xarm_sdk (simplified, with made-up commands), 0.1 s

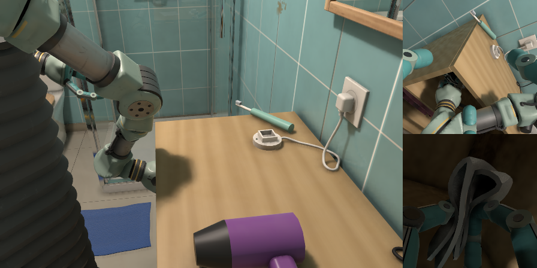R 437 -289 688, 57 -73 -38, -23 30 -93, 7, tips 0 -18 147, 8 6 146, -2 7 144. L 398 -9 961, 64 -70 -33, 22 -24 95, 89, tips 0 53 147, 46 -26 147, -45 -27 147. Camera -109 -752 1288, 67 53 -51, 61 -79 -2
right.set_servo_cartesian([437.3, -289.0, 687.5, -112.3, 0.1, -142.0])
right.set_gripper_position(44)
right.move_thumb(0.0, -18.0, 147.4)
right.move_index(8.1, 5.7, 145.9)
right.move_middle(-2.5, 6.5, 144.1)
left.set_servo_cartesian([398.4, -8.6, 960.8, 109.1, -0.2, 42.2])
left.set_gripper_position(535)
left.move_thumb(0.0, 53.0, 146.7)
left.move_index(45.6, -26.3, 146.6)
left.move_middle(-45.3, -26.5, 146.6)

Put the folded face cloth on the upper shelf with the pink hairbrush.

right.set_servo_cartesian([438.0, -291.4, 656.4, -116.2, 0.1, -140.0])
right.set_gripper_position(0)
right.move_thumb(0.0, 0.0, 138.4)
right.move_index(-9.1, -5.7, 133.7)
right.move_middle(9.7, -5.5, 134.1)
left.set_servo_cartesian([398.3, -8.7, 961.1, 109.1, -0.2, 42.2])
left.set_gripper_position(536)
left.move_thumb(0.0, 52.7, 146.6)
left.move_index(45.9, -26.6, 146.6)
left.move_middle(-45.6, -27.0, 146.5)
